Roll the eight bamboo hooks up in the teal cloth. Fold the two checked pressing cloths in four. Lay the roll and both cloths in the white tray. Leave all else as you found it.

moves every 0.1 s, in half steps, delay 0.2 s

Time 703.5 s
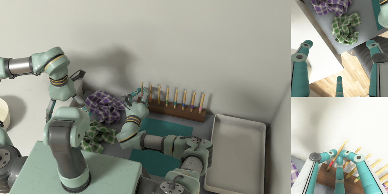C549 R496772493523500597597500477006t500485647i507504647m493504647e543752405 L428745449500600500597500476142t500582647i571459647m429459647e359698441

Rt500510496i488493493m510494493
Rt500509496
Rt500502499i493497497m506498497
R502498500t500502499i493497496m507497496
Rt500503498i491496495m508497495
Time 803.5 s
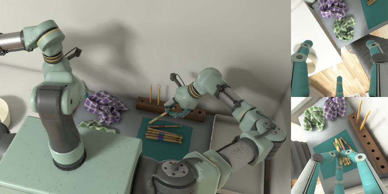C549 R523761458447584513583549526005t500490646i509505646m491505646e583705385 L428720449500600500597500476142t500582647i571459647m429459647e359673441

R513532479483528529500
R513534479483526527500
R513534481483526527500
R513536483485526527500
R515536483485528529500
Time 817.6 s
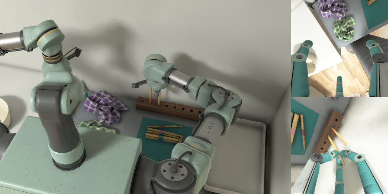C549 R513756490511588546521453586005t500489646i508504646m491505645e556698413 L428720449500600500597500476142t500582647i571459647m429459647e359673441

R502476498
R500482496500500502500
R502488494496508508500
R502494490491516516500
R503496484487522523500
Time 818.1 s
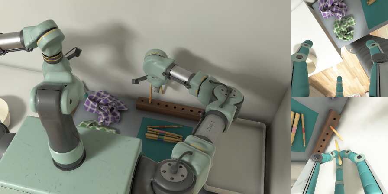C549 R513753489510589545524454586005t500489646i508504646m491505645e557696413 L428720449500600500597500476142t500582647i571459647m429459647e359673441

R503496476485524525500
R503496468485526527500
R506498462485526525500
R506498458487526527500
R506498454487526525500
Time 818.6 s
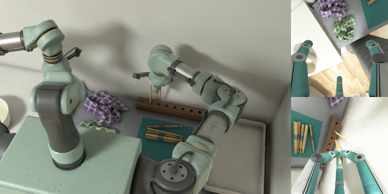C549 R514753484501594534546469583005t500489646i508504646m491505645e560695411 L428720449500600500597500476142t500582647i571459647m429459647e359673441

R506498452485526527500
R508498452485526525500
R508500452485526527500
R508500454485526525500
R510500458485526525500
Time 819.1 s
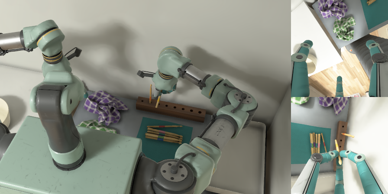C549 R515753476490596526563486576005t500489646i508504646m491505645e567696406 L428720449500600500597500476142t500582647i571459647m429459647e359673441

R510500462485526525500
R510500466485528527500
R511502470485528529500i493497496m507497497
R511504472485528529500
R513508473483526529500
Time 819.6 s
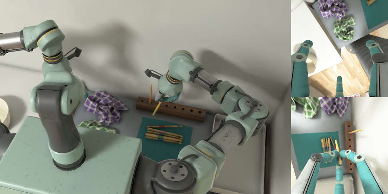C549 R516754468474595519578509561005t500489646i508504646m491505645e573697400 L428720449500600500597500476142t500582647i571459647m429459647e359673441

R513510473483526527500
R515514473483526527500
R513516475485526527500
R515518473485528529500
R515520475485528529500
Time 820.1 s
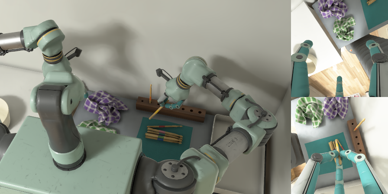C549 R518757463460591514584530545005t500489646i508505646m491505646e578701394 L428720449500600500597500476142t500582647i571459647m429459647e359673441

R517522475483528529500
R515526475483526529500
R515526477483526527500
R515528477485526527500
R517530477485528527500
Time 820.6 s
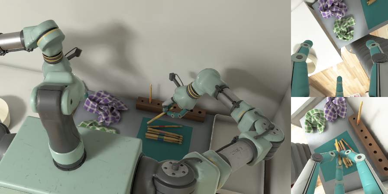C549 R521761458445582513582551524005t500489646i508505646m491505646e582706386 L428720449500600500597500476142t500582647i571459647m429459647e359673441

R517532477485528529500
R519534479483528529500
R519534479483528529500
R519534481483526527500
R519536481485526527500
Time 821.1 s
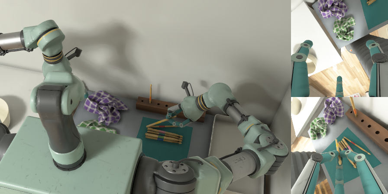C549 R525769454431570516571570499005t500489646i508504646m491505646e584712378 L428720449500600500597500476142t500582647i571459647m429459647e359673441

R519536483485526525500
R515526487489520520500
hold
hold
hold
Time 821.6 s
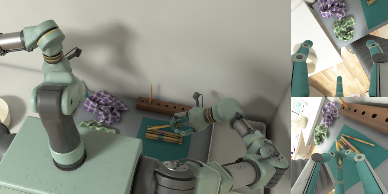C549 R528774452424561521559579484005t500489646i508504646m491505646e584718372 L428720449500600500597500476142t500582647i571459647m429459647e359673441

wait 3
R496498498
hold
hold
R496496498
hold
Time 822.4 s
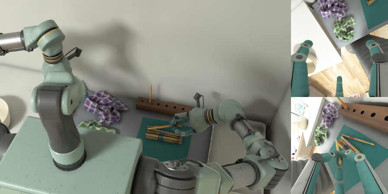C549 R528775452424561521559579484005t500489646i508504646m491505646e584718372 L428720449500600500597500476142t500582647i571459647m429459647e359673441

hold
hold
R500500498t500504498i495498497m505498497
R500504498t500503499i496498498m504499498
R500508498t500502499i497498498
R498510498m503499499
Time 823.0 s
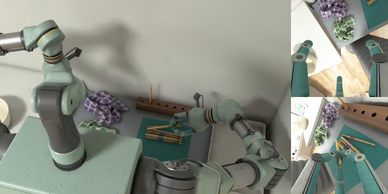C549 R527775452424562521559579484005t500489646i508505646m491505646e584718372 L428720449500600500597500476142t500582647i571459647m429459647e359673441

R498512498t500501499i497499499
R500512498i498499499m502500499
R500514498
R500516498t500501500
R502518498i498499499m502499499
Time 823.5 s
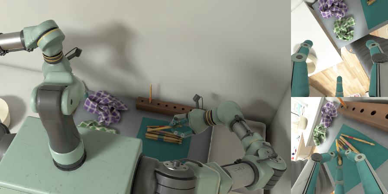C549 R527777452424561521559579484006t500488646i509505646m491506646e583720373 L428720449500600500597500476142t500582647i571459647m429459647e359673441

R504520496
R506520496
R508518496i498500499
R508518496
R508516496
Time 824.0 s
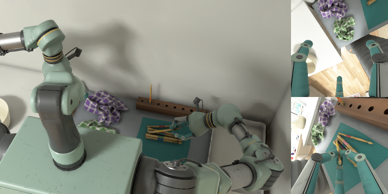C549 R528782452424561521559579484006t500488646i509505646m491506646e581722373 L428720449500600500597500476142t500582647i571459647m429459647e359673441

R506516496
R506516496
R504518496
R504518496
R502516498
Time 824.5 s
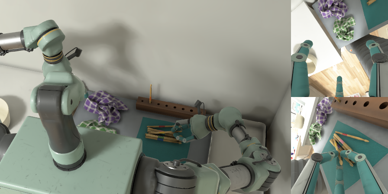C549 R530786451424561521559579484007t500488646i509506646m490506646e580724373 L428720449500600500597500476142t500582647i571459647m429459647e359673441

R504516498m501499500
R502510498t500501500i499500500
Rt500499500i501500500m499500500
Rt500497500i502501500m498501499
Rt500496500i503501500m497502500
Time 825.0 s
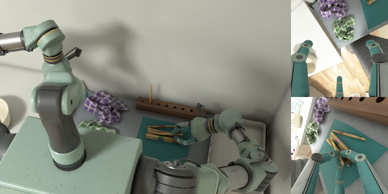C549 R531789451424561521559579484007t500488646i509506646m490506647e579725373 L428720449500600500597500476142t500582647i571459647m429459647e359673441

Rt500495500i504502500m496502500
Rt500495500i506503500m495503500
Rt500496500i506503500m496502500
hold
hold
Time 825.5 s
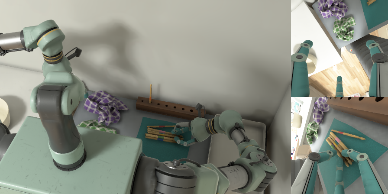C549 R531790451424561521559579484021t500481646i515509646m484509646e579725373 L428720449500600500597500476142t500582647i571459647m429459647e359673441

hold
hold
hold
R502482498
R504464496
R506450496
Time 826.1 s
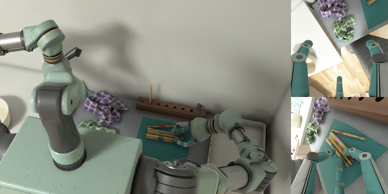C549 R531789451424561521559579484024t500480646i517510646m483510646e579725373 L428720449500600500597500476142t500582647i571459647m429459647e359673441

R506446494
R506446496
R506450496
R504464496
hold
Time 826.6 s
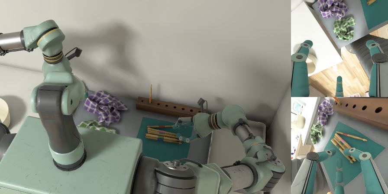C549 R532779451424562521559579484024t500480646i517510646m483510646e583720371 L428720449500600500597500476142t500582647i571459647m429459647e359673441

hold
R498496498
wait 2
R492482506506490490500
R485470513511482482500
R481458521515474475500
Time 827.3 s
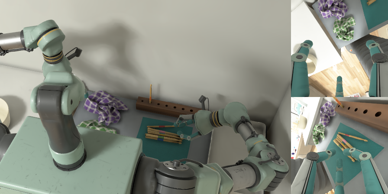C549 R533777451424562521560578485024t500480646i517510646m483510646e584719371 L428720449500600500597500476142t500582647i571459647m429459647e359673441

R479458523515472473500
R479458523517472471500
R479458523517472471500
R479460523517472471500
R477460523517472471500
